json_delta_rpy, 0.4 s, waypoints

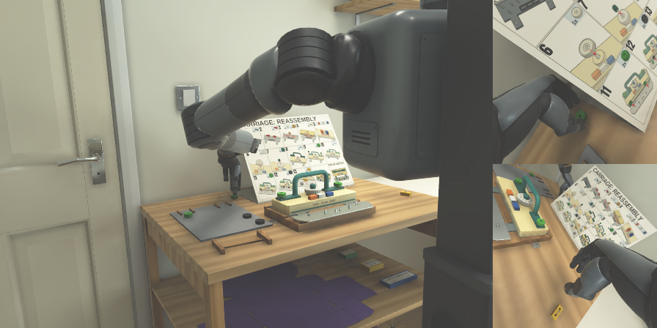R 573 -271 122, -1 0 -100, 70 71 -1, 31, tips 17 23 124, 26 70 125, 6 71 125, -13 40 66. L 753 208 37, 1 1 -100, -96 26 -1, 33, tips 17 -22 124, 26 -71 125, 6 -71 125, -13 -41 67. Base. Camera -501 467 356, 96 -23 -18, -24 -97 -4

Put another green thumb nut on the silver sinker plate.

{"right": {"position": {"x": -0.1, "y": 0.0, "z": 0.1}, "thumb": {"thumb_x": 0.3, "thumb_y": 0.1, "thumb_z": 0.1}, "index": {"index_x": -0.3, "index_y": -0.5, "index_z": 0.0}, "middle": {"middle_x": 0.0, "middle_y": 0.1, "middle_z": 0.0}, "ring": {"ring_x": -0.2, "ring_y": 0.1, "ring_z": -0.6}}, "left": {"position": {"x": 3.1, "y": 6.8, "z": -22.5}, "rotation": {"roll": 0.1, "pitch": -0.7, "yaw": 0.5}, "grip": 0.35, "thumb": {"thumb_x": 0.1, "thumb_y": 0.4, "thumb_z": 0.1}, "index": {"index_x": -0.1, "index_y": -0.2, "index_z": 0.2}, "middle": {"middle_x": 0.0, "middle_y": 0.6, "middle_z": -0.5}, "ring": {"ring_x": 0.0, "ring_y": -0.1, "ring_z": 0.0}}}
